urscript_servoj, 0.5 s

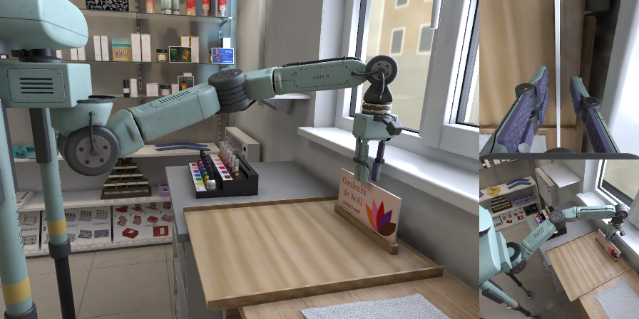R joints -22 109 95 54 -108 -98 -124, 874 -64 156, 0 0 -100, 100 3 0, 27. Torso joints 610. Base. Camera 390 -801 402, 21 95 -25, 98 -21 2
servoj([-0.3863, 1.9052, 1.6527, 0.9375, -1.8900, -1.7042, -2.1631])
rq_move(199)
set_torso([0.610])
set_base([0.000, 0.000, 0.0000])

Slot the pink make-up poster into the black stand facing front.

servoj([-0.4097, 1.8795, 1.6820, 0.9992, -1.8902, -1.6457, -2.1967])
rq_move(200)
